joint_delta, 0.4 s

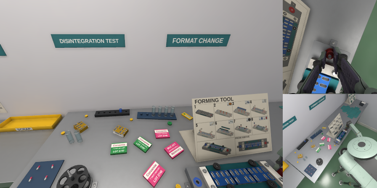R joints 100 98 -85 89 -92 85 45, 574 -507 55, 14 -20 -97, -83 -56 0, 18. Torso joints 605. Base. Camera 244 17 541, 86 14 -49, 16 -99 0

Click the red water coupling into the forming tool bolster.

R496501497494506505497492 T499 B500500500
